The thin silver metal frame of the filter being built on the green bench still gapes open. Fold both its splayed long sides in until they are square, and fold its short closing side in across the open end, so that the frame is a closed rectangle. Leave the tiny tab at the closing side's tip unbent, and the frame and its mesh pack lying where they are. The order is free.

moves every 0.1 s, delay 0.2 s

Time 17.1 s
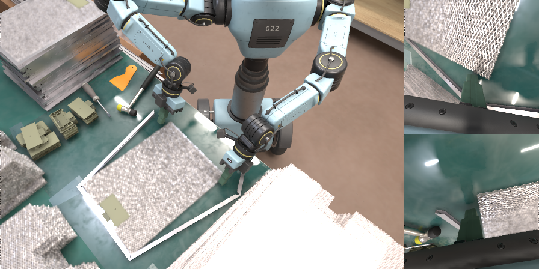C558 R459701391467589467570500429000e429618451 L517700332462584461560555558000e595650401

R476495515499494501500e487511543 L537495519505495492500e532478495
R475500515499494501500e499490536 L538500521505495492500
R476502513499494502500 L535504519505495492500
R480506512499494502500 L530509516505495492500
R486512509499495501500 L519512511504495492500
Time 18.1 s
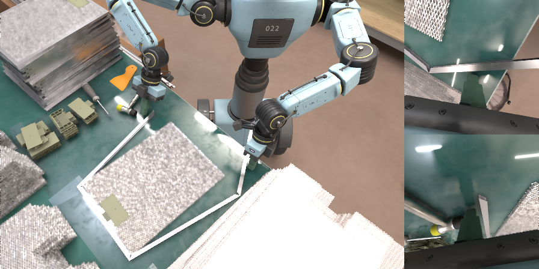C558 R444705399471587459581500442000e425617473 L540705346487594469560532573000e610640399

R512501493500504500500 L484501518504503500500
R514500492500505500500 L481501522504504501500
R515500492500505500500 L481500523504504501500e491497502
R514500492500504500500e494535486 L483500521504503500500
R512500493500505500500e498519483 L483500520504503500500
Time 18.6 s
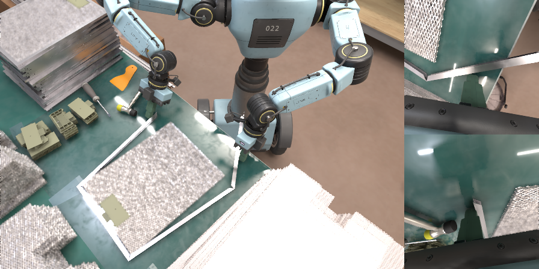C558 R451705396468587462576500436000e420631467 L531705355485596476564528571000e606640399

R513500493500505500500 L482501521504503501500
R515500492499504500500 L482501521504503501500
R515500492499504499500 L483501520504503500500
R512500494500503499500 L485500517504502500500
R508500496 L487500515503502500500
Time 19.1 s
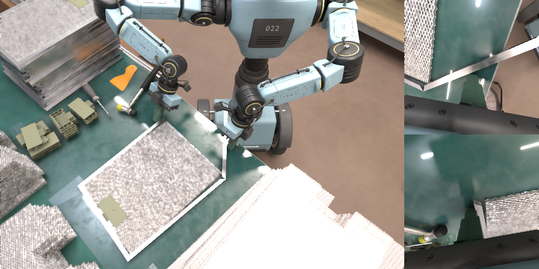C558 R458705392464586465570500428000e424629454 L521706367484597484568523570000e600640400

L490500512503502501500
L492500510
R500500500500500500500 L494500506501501500500
hold
L499499501
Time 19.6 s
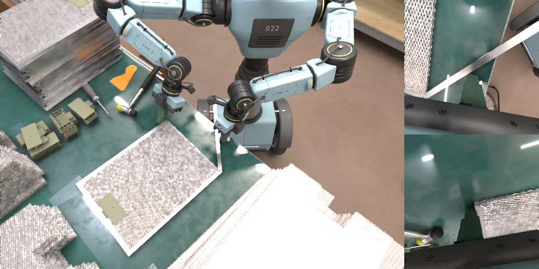C558 R460705391464587465569500428000e426626451 L517706372483598488570521569000e596641401

hold
hold
R498495499499495500500 L501499505505501503500
R496490497499489500500 L502498511510501506500
R494489490498485501500 L502499521513501507500
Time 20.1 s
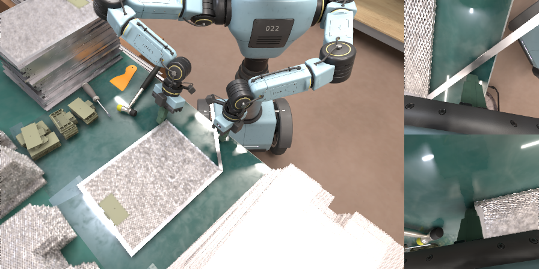C558 R459704391466586463573500432000e425627453 L517705374480598493570519569000e597642401

R493492482498483502500 L500499530514502507500e517509496
R491496478498483502500 L499499534515502507500e516509497
R489499479499483501500 L497499534514502507500
R491504485499484501500 L495500532513502507500
R495507491499486501500e495518511 L493499528512502507500
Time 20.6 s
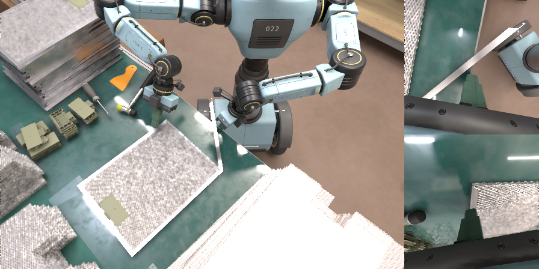C558 R455701381478585452591500458000e420636462 L516705390467593518570511570000e605647399

R498510497499492501500e498507505 L491500521510501505500
R499509499e501497498 L488499513508500504500
R500507501e501496498 L484500506506496504500
Re501500498 L479500498504491504500
R500507501 L473500495504487504500
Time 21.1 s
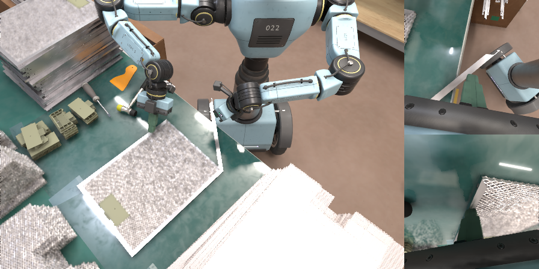C558 R454703379481583448594500467000e419639465 L511704399459586531569507572000e605653399

L470500494504485505500
L470501492504484506500
L470501491504483507500
L470501489503483507500
L471502487502483507500
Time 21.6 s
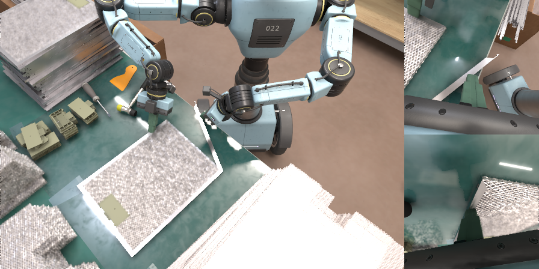C558 R454703379481583448594501467000e419639465 L496704395444579523546506589000e599656400

L472502485502483507500
L473503484502484507500
L476503484502485507500e488501504
L479504485501487506500
L484505487500490504500
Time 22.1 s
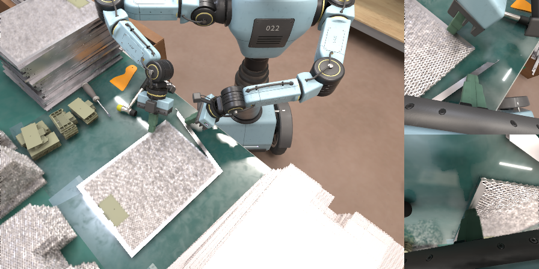C558 R454703379481583447594501467000e419639465 L483703388429570507516506598000e593658402

L489505490500493503500
L492505490500495501500
L494505489500497500500
L498505489
L501505490
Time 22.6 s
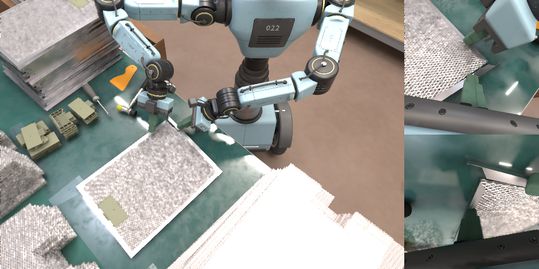C558 R454703379481583447594500467000e419639465 L478703383425566499504506600000e589658404

L502505492
L502505494499499499500
hold
hold
L501502498
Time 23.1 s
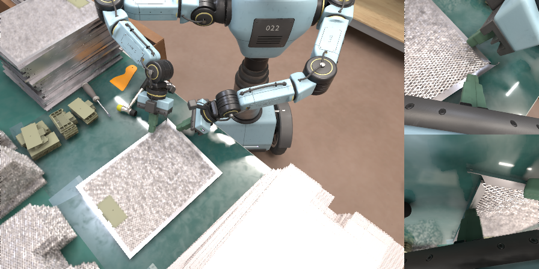C558 R454703379482583447594500467000e419639465 L478703382425566499504506600000e589658404

L500500501
L503501504501503499500
L505502506502506499500
L504505502502506500500
L501506500502505500500
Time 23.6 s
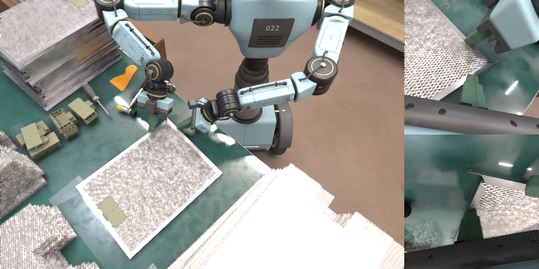C558 R454703379481583447594500467000e419639465 L479703383426567504509504600000e590659403

L497504497
L494502495501501500500
L493501494
L493501493
L496502494
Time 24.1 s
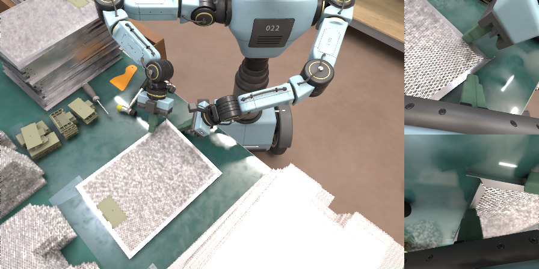C558 R454703379481583447594500467000e419639465 L478704382426567508513502599000e588662405

L498502494
hold
hold
hold
L503499499499498499500
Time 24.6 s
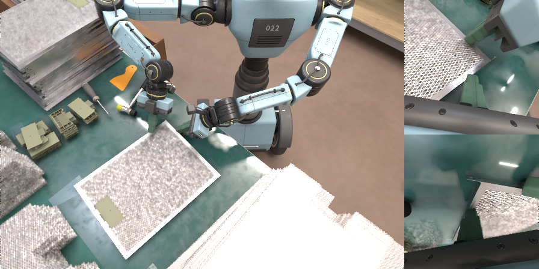C558 R454703379481583447594500467000e419639465 L478704381426566508513502599000e586663406

L509497499500495499500
L515493488501491499500
L519490474501487498500e516480491
L521492464501485497500
L521496460501484497500
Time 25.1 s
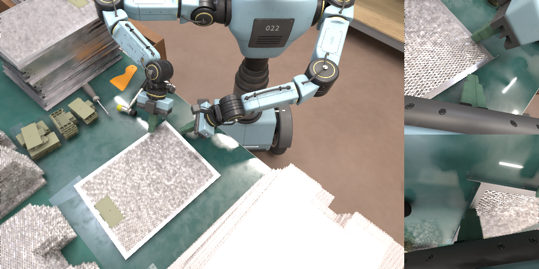C558 R454703379481583447594500467000e419640465 L485701374427568497497501600000e593657402

L519501462501485497500
L516504466501487498500
L510507477501490498500
L505508487501493499500
L501507495
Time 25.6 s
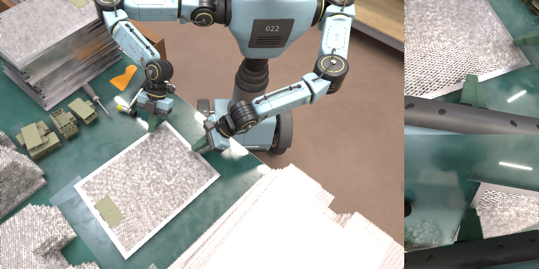C558 R454703379481583447594500467000e419640465 L493702357433572482474500597000e596654401

L500506499
R502507503 L501506501e501494500
R504507505 L503506504e502484499
R505507507e500500500 L504505507e500478500
R505507507e500502501 L505506507500500498500e500477500
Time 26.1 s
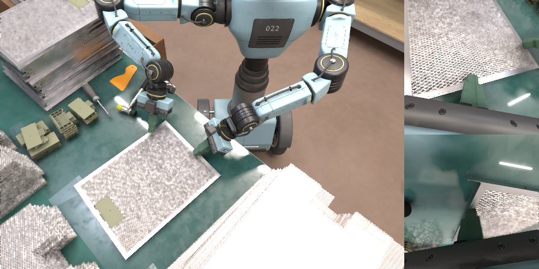C558 R455703380481583447594500467000e419640465 L494703357432571480472500596000e596651401

R503507506 L503506505e497485501
R502507504 L502506503
hold
hold
R500502502 L500502501
